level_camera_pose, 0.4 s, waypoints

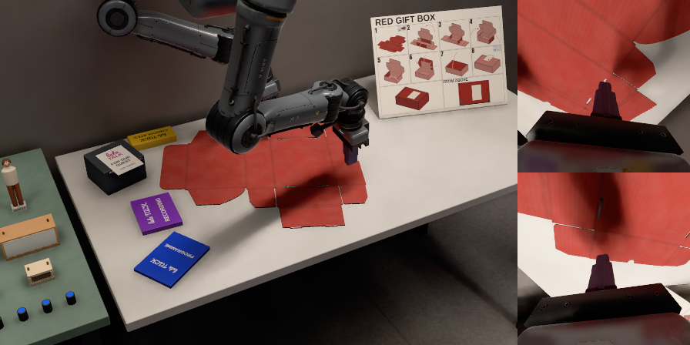R 227 971 1393, 10 98 17, -45 -11 89, 0. L 22 968 1590, 20 98 -3, -41 11 91, 0. Base. Camera 1045, -1 59 81, 100 1 0
R557743598510598517455489589000 L506742648520598497459511591000 B500500500

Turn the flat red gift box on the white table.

R545748602512597521454486588000 L494748641525597497459513590000
